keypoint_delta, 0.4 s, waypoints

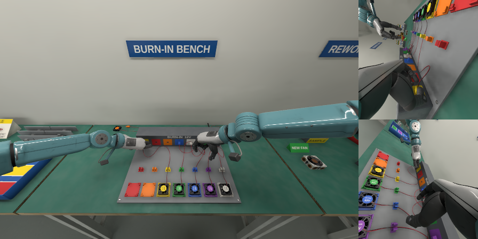R 102 421 321, -3 100 2, -82 -3 58, 34, tips 15 13 124, 15 80 125, 6 44 74. L -186 489 418, 7 80 59, -100 8 1, 7, tips 17 -31 106, 18 -63 108, 7 -43 74. Base. Head 0 37. Camera 519, 0 60 80, 100 0 0

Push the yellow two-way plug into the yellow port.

R499500499498500504505500498t500501500i500500500m500500499 L500499500506501499493502500t501495500i501505500m500499499 B500500500
